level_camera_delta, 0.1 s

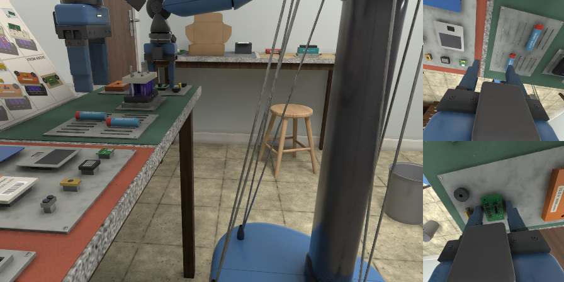R -157 178 1015, -1 100 0, -100 -1 10, 52. L -208 95 559, 0 100 0, 9 0 100, 58. Base. Camera 1001, 0 35 94, 100 0 0

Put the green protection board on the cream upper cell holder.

R500500500500500500484 L500500500
